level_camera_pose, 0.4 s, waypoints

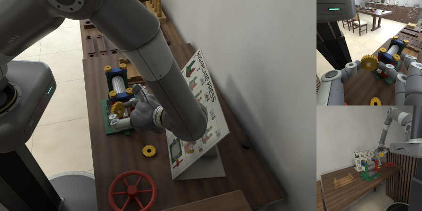R -117 617 556, -70 47 53, 60 0 80, 43, tips 0 -34 175, 30 94 176, 0 33 177, -30 95 176. Base. Camera 845, 0 73 69, 100 0 0
R471654389430547553560500580043t500500500i500500500m500500500r500500500 B500500500

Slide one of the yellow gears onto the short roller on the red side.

R474674387449534579584500554029t500522493m500470489
